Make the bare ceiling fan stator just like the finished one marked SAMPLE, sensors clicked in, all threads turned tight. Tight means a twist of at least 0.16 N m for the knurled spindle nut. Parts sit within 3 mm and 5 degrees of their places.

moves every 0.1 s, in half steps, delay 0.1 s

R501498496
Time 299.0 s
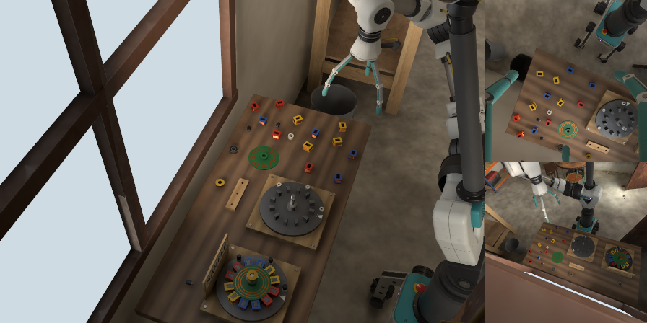C550 R583769546500600500453500411175t500404700i583548700m417548700e652737584

R503494496
R505484495e504492501
R505472495502500502500e509480495
R507458493e511466492
R507446493e512456488
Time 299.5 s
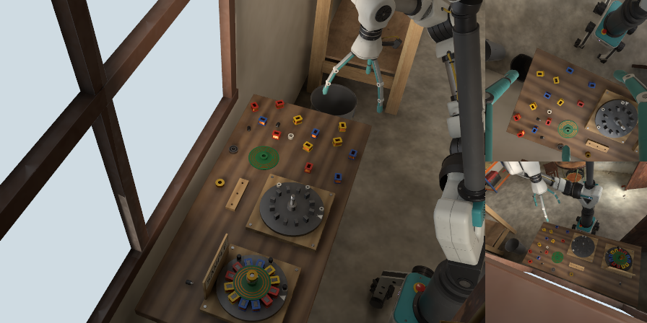C550 R584765545499600500453500411175t500404700i583548700m417548700e653735583

R505436495e510448485
R503428494e509442483
R503426494e509440483
R501428496e509440483
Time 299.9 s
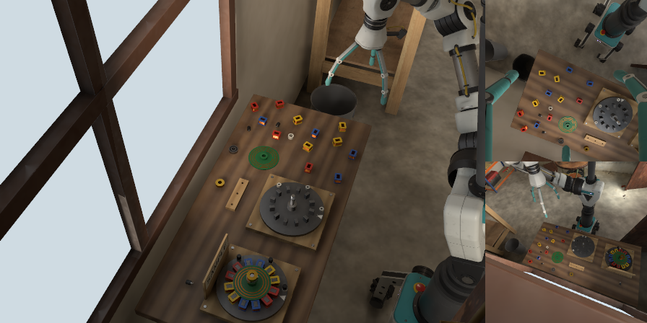C550 R584755545499600500454500411175t500404700i583548700m417548700e654725580

R500436498e510444485
R500440498e510446487
R500440498e510446487
R500440498e510446487
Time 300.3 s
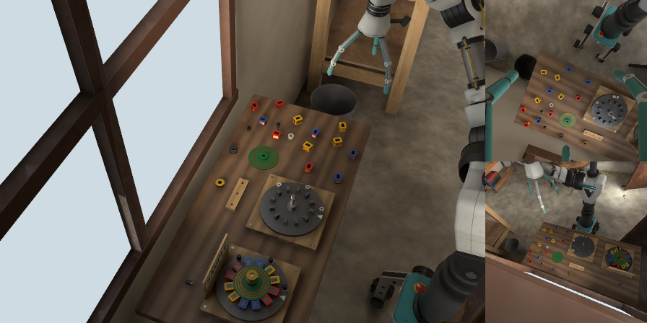C550 R585746545499600500454500411175t500404700i583548700m417548700e656716577

R501442496e508448489
R501442496e508446489
R498440498e508444489
R498436498e508442487
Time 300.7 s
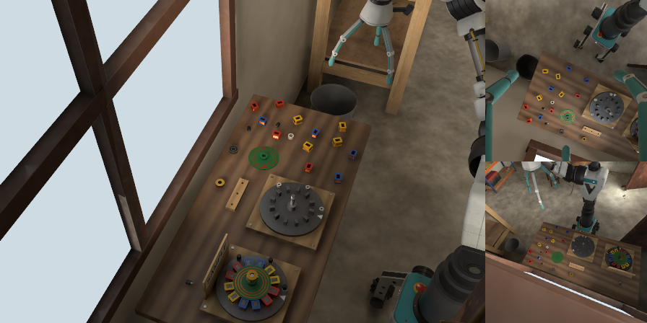C550 R584737545499600500453500411175t500404700i583548700m417548700e657707575

R498440498e506444489
R498440498e506446489
R498446498e505448491
R500446498e505450493
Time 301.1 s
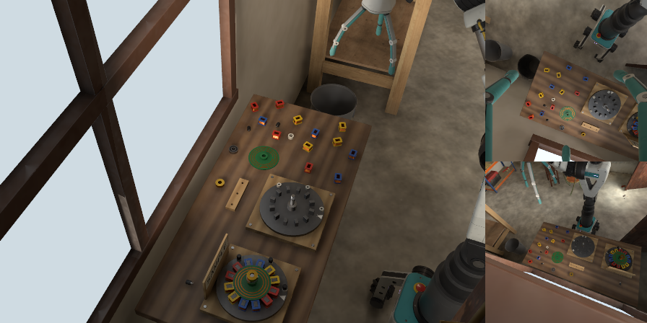C550 R584729545499600500454500411175t500404700i583548700m417548700e657700573

R500448498e505450493
R498448498e503450492
R498448498e503450494
R498444498500500500500e501448492
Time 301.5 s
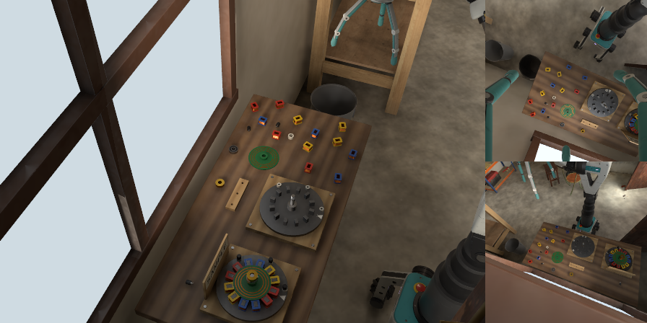C550 R584720545499600500454500411175t500404700i583548700m417548700e658690571

R498444498e501448494
R498446498e501448494
R498450498e503450496
R498456498500500500500e504454501
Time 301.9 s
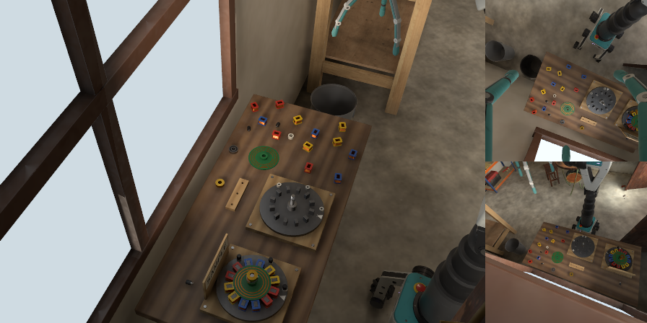C550 R584712546500600500454500411175t500404700i583548700m417548700e658682569

R498468498e504464503
hold
hold
hold
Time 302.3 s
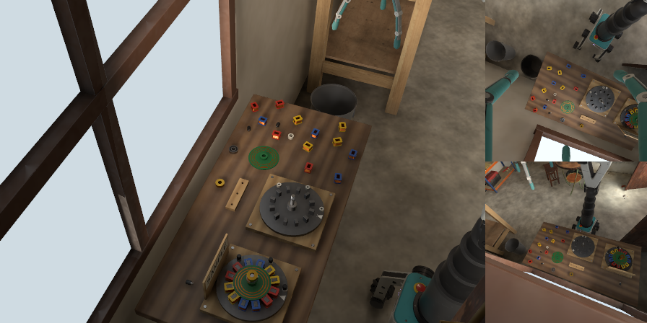C550 R583709546500600500454500411175t500404700i583548700m417548700e659677569

hold
hold
hold
B506505500
B517514500
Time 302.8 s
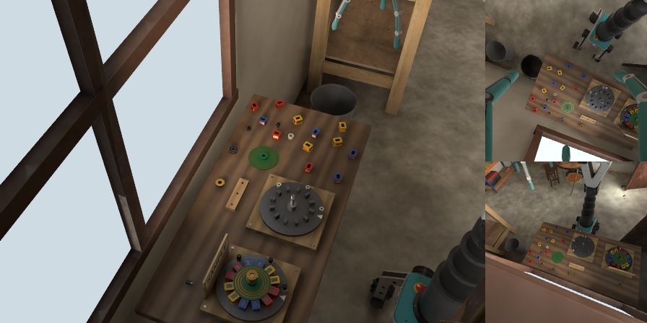C550 R583709546500600500454500411175t500404700i583548700m417548700e659677569

B530524500
B539532500
B543535500
B542533500
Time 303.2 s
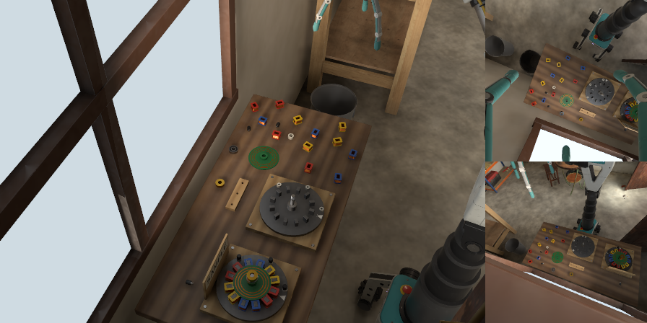C550 R564709542500600500453500411175t500404700i583548700m417548700e638677565

B535527500
B523517500
hold
hold
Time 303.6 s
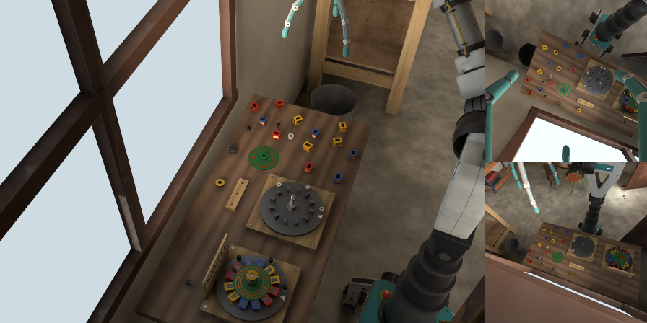C550 R549709538500600501454501411175t500404700i583548700m417548700e627677563

hold
hold
hold
R494498489500500498500
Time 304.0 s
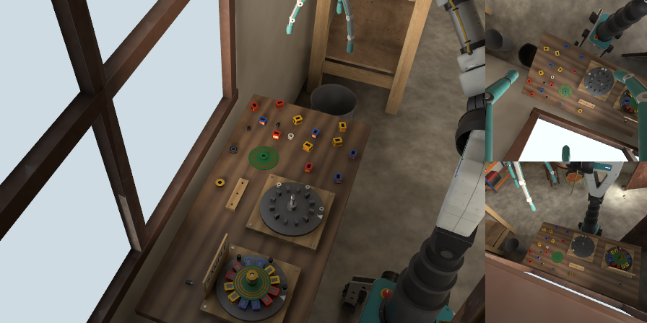C550 R552709542499600500453499411175t500404700i583548700m417548700e628677564

hold
hold
hold
hold
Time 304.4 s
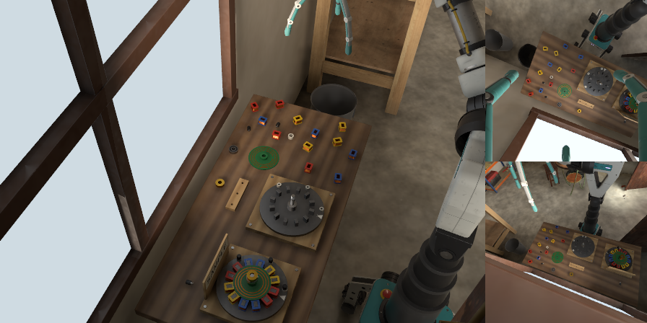C550 R551709539500600500454500411175t500404700i583548700m417548700e627677563

hold
hold
hold
R501502494
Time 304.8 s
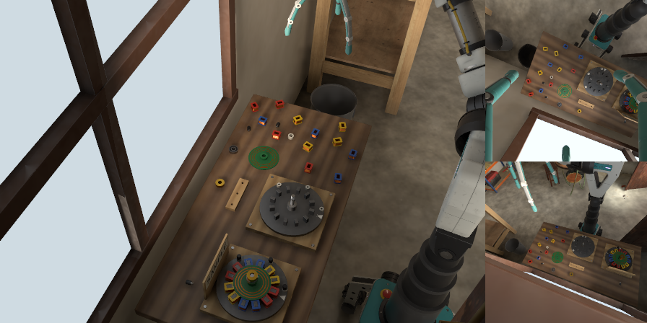C550 R552709540500600500453500411175t500404700i583548700m417548700e627677563

R497518481500498500500t500506500i495497500m505497500e506496499
R491540466500494500500t500512500i490494500m510494500e511488496
R482574443500484500500t500512500i490494500m510494500e507490495
R475602424500474500500t500511500i491495500m509495500
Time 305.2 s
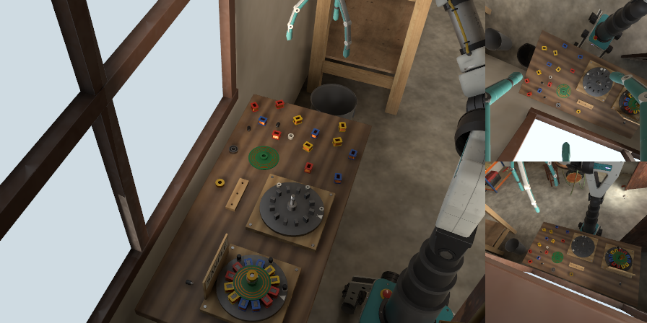C550 R551714536500600500456500410157t500415700i574542700m426542700e628676563

R469624409500466500500t500511500i490495500m510495500
R466636400500460500500t500511500i490495500m510495500
R465642396500458500500t500511500i491495500m509495500
R465644394500458502500t500511500i491494500m509494500
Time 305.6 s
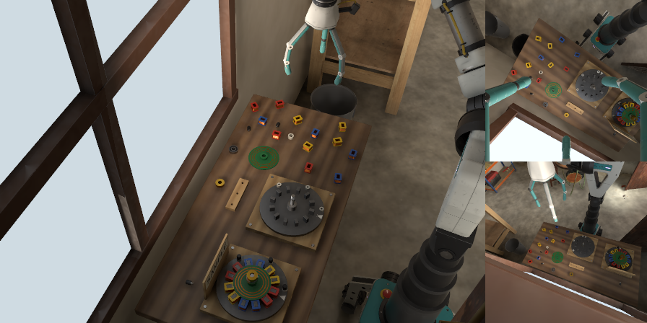C550 R545734523501600501474501404130t500430700i562536700m438536700e622679563

R467644394498458502500t500504500i495497500m505497500
R465644394498458502500t500518500i477486500m523486500
R467644394498456500500t500502500i498499500m502499500
R467644394500456500500t500511499i488493499m512493499
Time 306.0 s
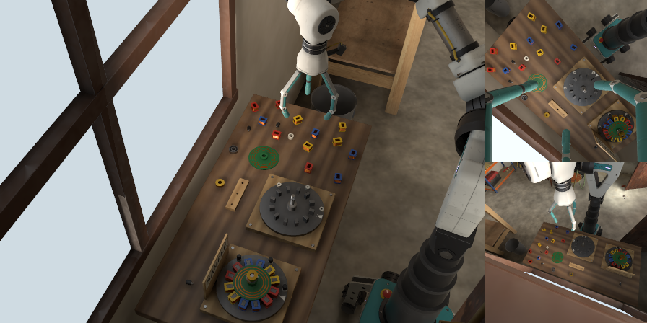C550 R540756507500600500496500400093t500445700i545526700m455526700e610686561

R467642396500458500500t500493499i509505499m491505499
R466638398500460502500t500495500
R470630405500462502500
R472618413500466502500i503502500m497502500
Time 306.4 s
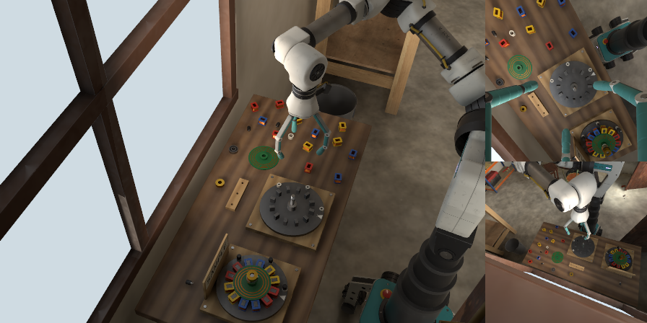C550 R536775494501600501515501401109t500438699i552530699m448530699e599693557

R477600426500474502500
R481582439498484502500
R488554458
hold
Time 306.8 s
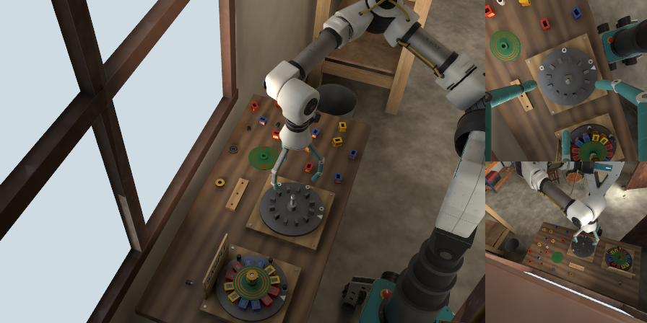C550 R532792482500600500529500404112t500437700i554531699m446531699e587702549

R497510490500498500500
R501502494
hold
hold
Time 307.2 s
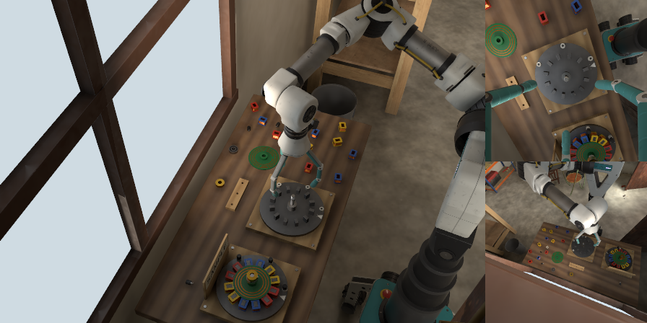C550 R531793481500600500529500404112t500437700i554531699m446531699e586703548

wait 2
R503496496
hold
R503496494
hold
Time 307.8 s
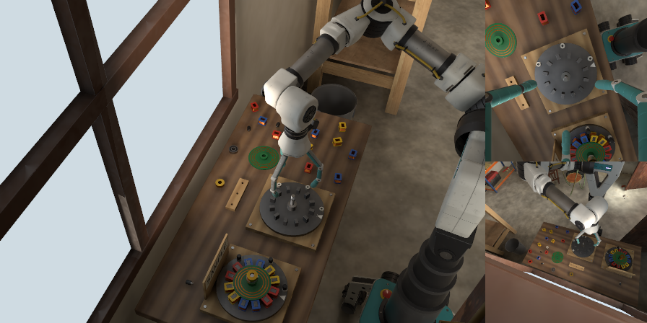C550 R531793481500600500529500404112t500437700i554531699m446531699e586703548

R501498496
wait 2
R498484512t500505500i495497500m505497500
R496472530502500502500t500511500i490494500m510494500
R490476571501502504500t500511500i489494500m511494500
R484492609503502505500t500512500i489494500m511494500
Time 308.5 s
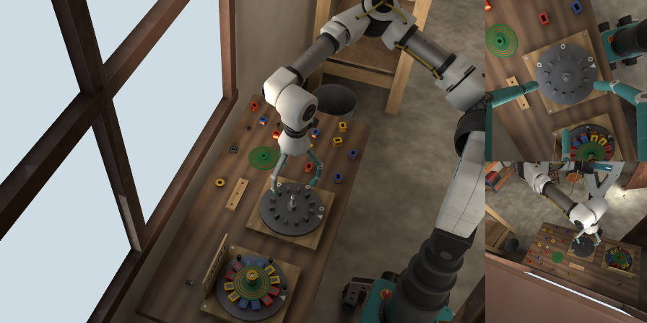C550 R531791483500600500529500404096t500446700i547527699m453527699e588702550

R477514640505504505500t500512500i490494500m510494500
R475528658505504505500t500512500i490494500m510494500
R474536664507504507500t500512500i490494500m510494500
R476540664507504507500t500512500i490494500m510494500e556528559
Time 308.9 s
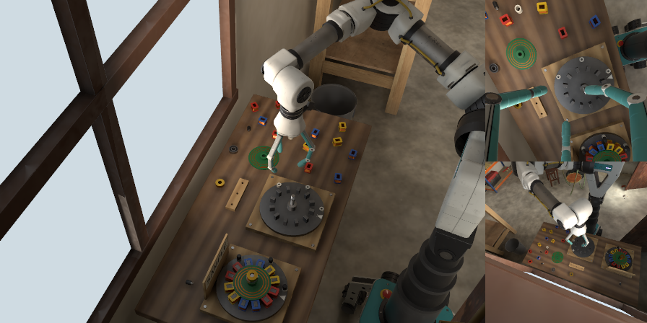C550 R528792501498600502528503404070t500459700i536521699m464521699e594704558

R476540666507504507500t500511500i490494500m510494500
R474542666507502507500t500510497i488493497m512493497
R474542666507502507500t500502500i499499500m501500500
R474542666507502507500t500504499i496498499m504498499
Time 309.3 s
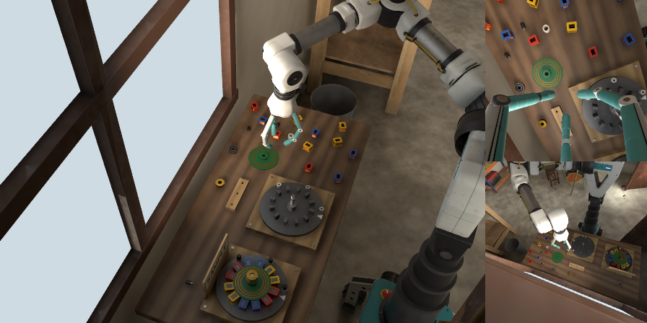C550 R522799530494600505526506404035t500475698i521512698m479512698e604710569

R476542666507504507500t500516496i482490494m518489494
R475540668509504507500t500500501i500500501m500500501
R475542668509504507500t500494502
R474540666507504507500
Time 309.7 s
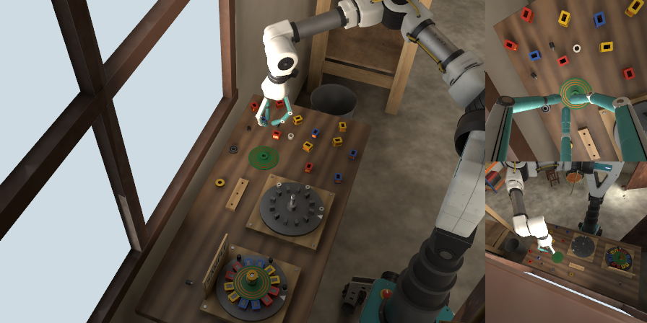C550 R518806555491599508524510403023t500480698i515509697m485508697e609716573

R474542666507504507500
R474544662507504507500e497546506
R476548650507502507500
R477554632507502507500
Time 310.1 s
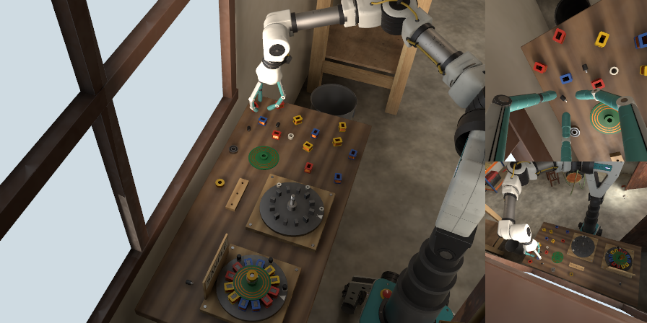C550 R513813581488599511522513403038t500474699i522512700m478513700e609723575

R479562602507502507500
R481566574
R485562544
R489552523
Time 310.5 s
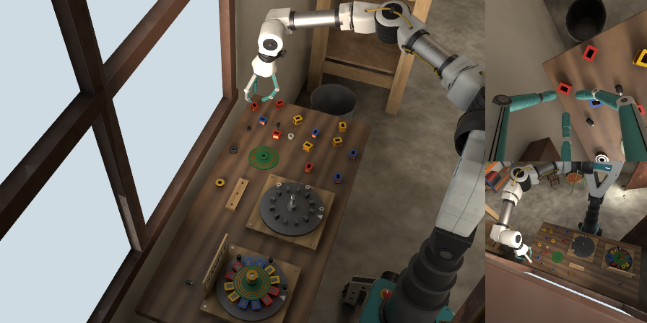C550 R509822597485598513520516403038t500474699i522512700m478513700e606731574

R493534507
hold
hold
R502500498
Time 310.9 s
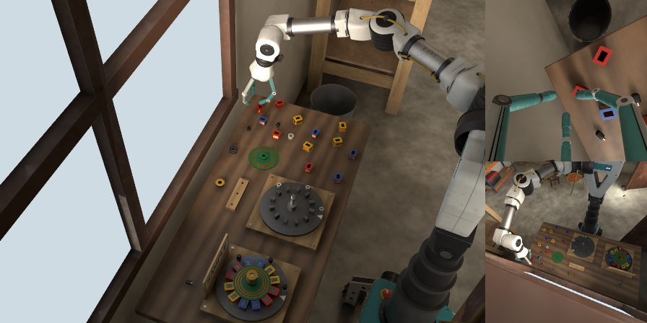C550 R508828600485598514520517404038t500474699i522512700m478513700e604734573

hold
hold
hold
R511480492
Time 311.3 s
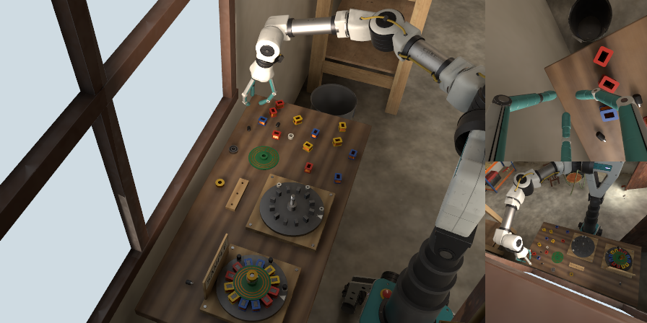C550 R508828600484598514520517404038t500474699i522512700m478513700e605734573

R524464485499498496500
R548460475496496487500
R570472464493492481500
R577490459491492478500
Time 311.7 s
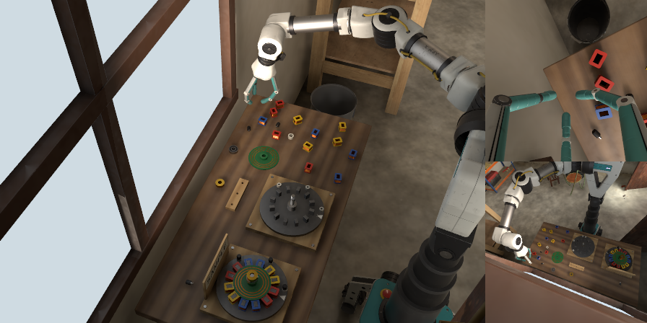C550 R511825598486598514521516404038t500474699i522512700m478513700e607731574

R572508462491494480500
R555518470494496487500
R537524479
R520520487499498496500
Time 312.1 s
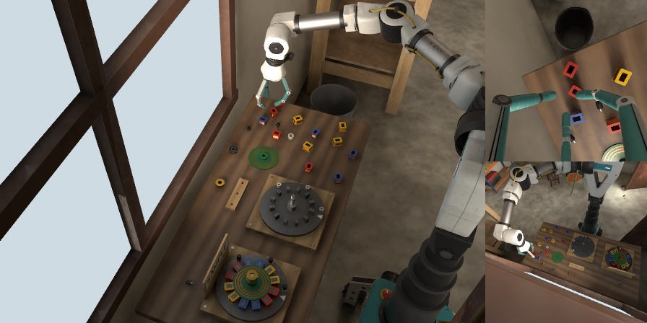C550 R522825593495599509526510404038t500474699i522513700m478513700e612729577

hold
hold
R503500496
hold
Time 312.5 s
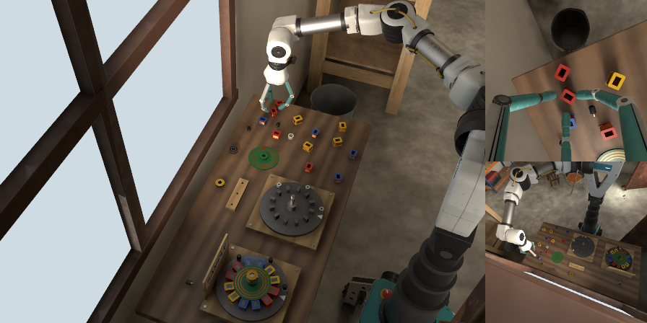C550 R525828592497600509527509404038t500474699i522513700m478513700e613730577

hold
R503512494500502500500
R505524495
R505536495500502498500
R505536497
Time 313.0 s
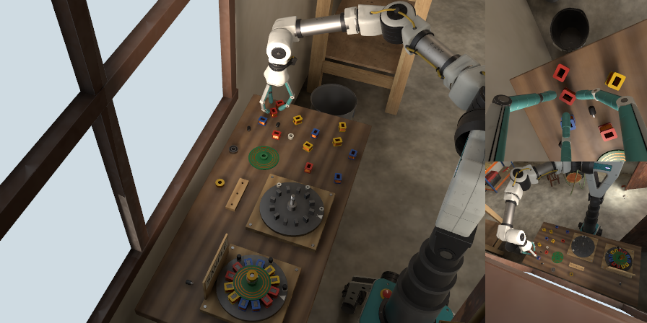C550 R525830591497600508526509404038t500474699i522513700m478513700e612732577

R503526496
hold
hold
hold
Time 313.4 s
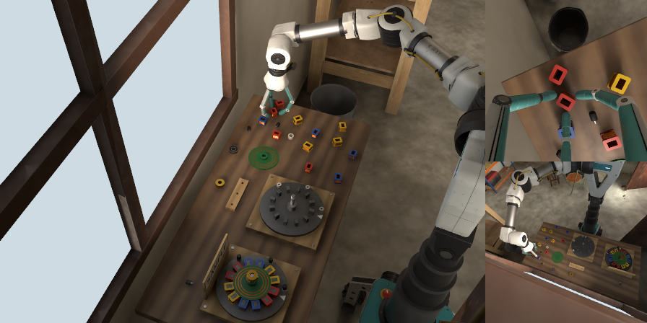C550 R525835591498600508526509404038t500474699i522513700m478513700e611734577

hold
R501498496500500502500t500502500i497499500m503498500
Rt500505500i495497500m504497500
Rm504497500
R500498498t500505500i496497500m505498500
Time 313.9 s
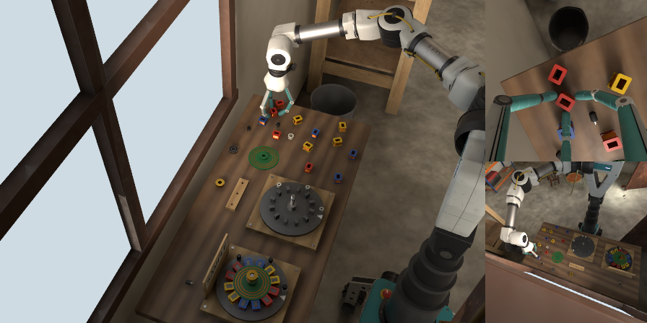C550 R525835591498600508526509404033t500477699i519511700m480511700e612734577

Rt500505500i495497500m505498500
Rt500505500m505498500
Rt500502500i496498499m503498499
Rt500505497i491495496m509495496
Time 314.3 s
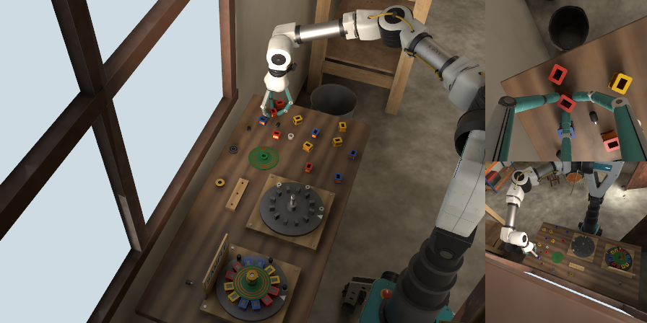C550 R525835591497600508526509404024t500482700i516509700m484509700e612734577

Rt500509496i487493494m513492494
R503494496m512493495
R503472496500498500500t500508498i488494496
R503444496e504474503
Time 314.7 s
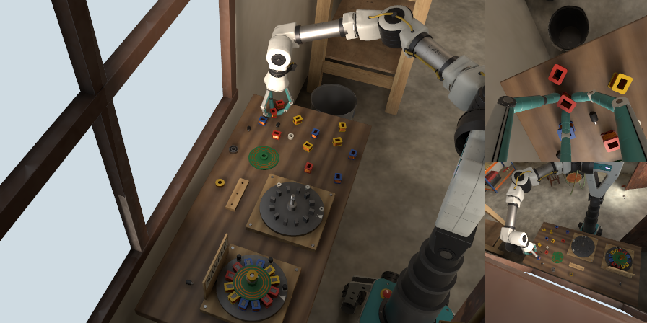C550 R525835591497600508526509404022t500483698i515508699m485508699e612734577

R501404490500494500500m512495496e514454504
R505374477500490500500e519434505
R511364441500488500500e527428506
R516374405500486500500
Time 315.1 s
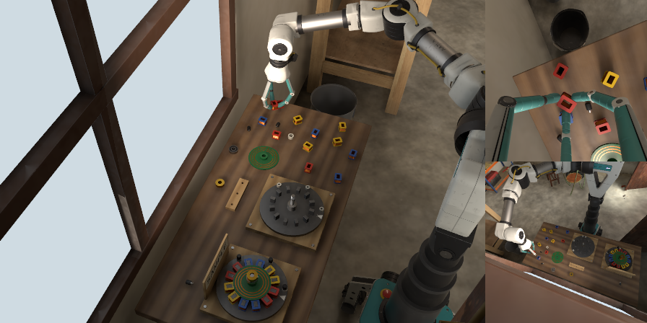C550 R525822590497600508529509405022t500483698i515508699m485509699e614728578

R521410368500486498500
R523444346500486498500
R527472330500486498500
R528486324498486500500
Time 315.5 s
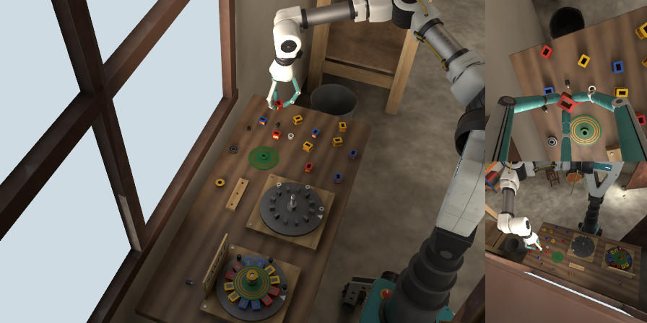C550 R529808568496600508537509407022t500483698i515508699m485509699e617717578

R528492322498484500500
R528496320498484500500e467482479
R526496320498484500500e456478471
R526496320500486500500
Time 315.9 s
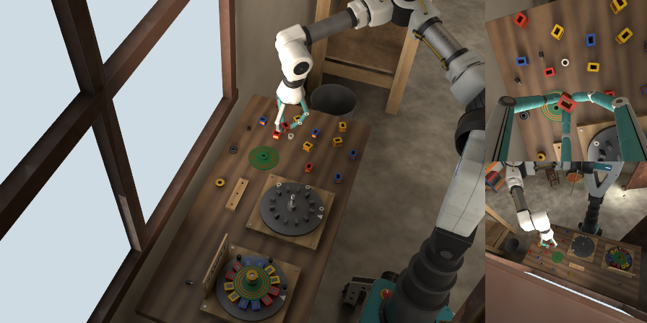C550 R533807541495600508544509411022t500483698i515508699m485509699e613713575

R528496320500486500500
R530498321500486498500i487494495
R528498320498486498500
R528498322498484500500
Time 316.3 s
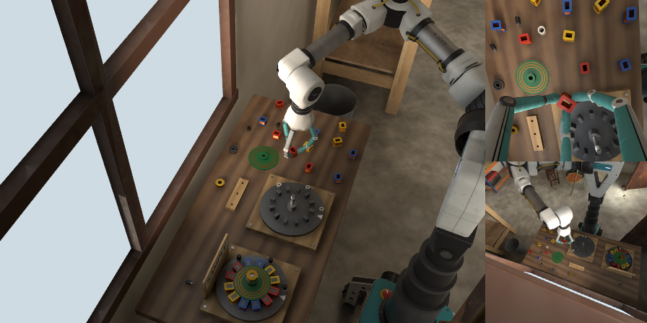C550 R537807514495600508551509414022t500483698i515508699m485509699e602710567

R528500322498484500500e418486425
R528504326500486500500
R528516336500486500500
R523532356500488500500
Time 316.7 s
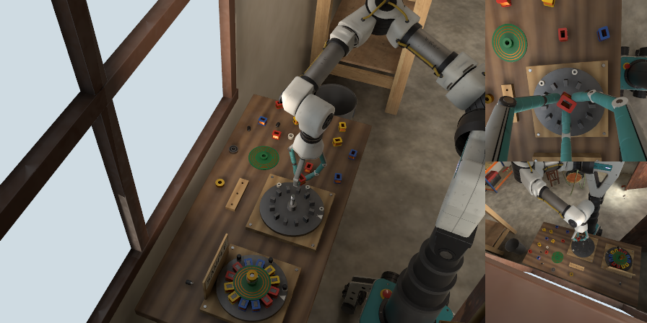C550 R541808488495600508557509418022t500483698i515508699m485509699e589708554

R518552389498490500500
R513564425498492500500
R508566457498494500500
R505556479
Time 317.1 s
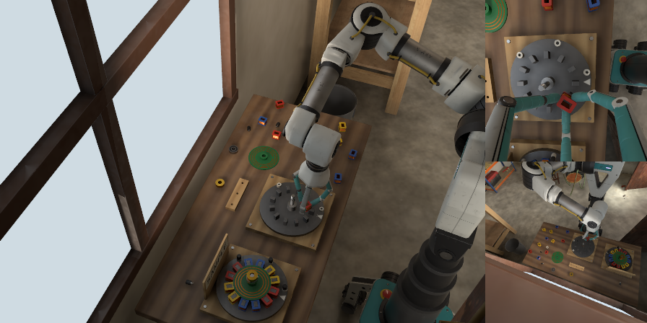C550 R543815475495600507561509421022t500483698i515508699m485509699e581711546

R503538490
hold
hold
hold
